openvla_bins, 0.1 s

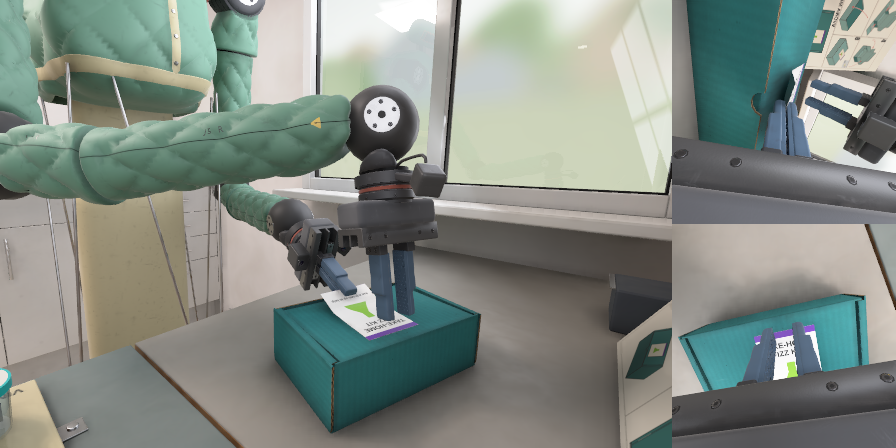R 68 94 375, 8 100 -1, -85 7 -53, 20. L 15 96 472, 49 49 -72, 21 -87 -45, 0. Base. Camera 1004, 2 -99 -17

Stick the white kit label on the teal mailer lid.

128 132 129 128 128 128 47 128 128 128 128 128 128 0 128 128 128
